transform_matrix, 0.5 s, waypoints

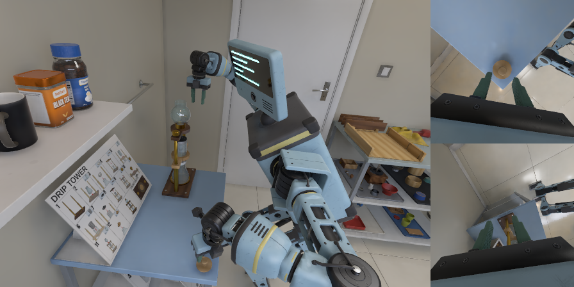R 478 -277 351, 0 -1 -100, -97 22 0, 41. L 341 400 78, 12 -20 -97, -86 -51 0, 44. Base. Camera 324 891 754, 4 -88 -48, -99 -8 7
right matrix: -0.224 -0.975 0.001 0.478 -0.975 0.224 -0.006 -0.277 0.006 -0.002 -1.000 0.351; gripper: 0.041
left matrix: 0.493 -0.862 0.117 0.341 -0.839 -0.506 -0.200 0.400 0.232 0.001 -0.973 0.078; gripper: 0.044
base: 0.000 0.000 0.000

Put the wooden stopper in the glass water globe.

left matrix: 0.494 -0.861 0.118 0.343 -0.838 -0.508 -0.200 0.395 0.232 0.000 -0.973 0.063
